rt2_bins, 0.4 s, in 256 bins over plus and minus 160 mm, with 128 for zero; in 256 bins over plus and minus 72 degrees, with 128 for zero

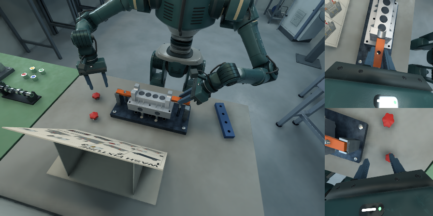R 416 -313 110, 15 12 -98, 51 -86 -3, 57. L 420 79 147, 0 -62 -78, -100 0 0, 23. Base. Camera 863 77 618, -62 -11 -78, -24 97 6

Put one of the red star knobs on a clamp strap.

0 125 109 109 123 136 102 122 128 128 128 128 128 128 254 128 128 128
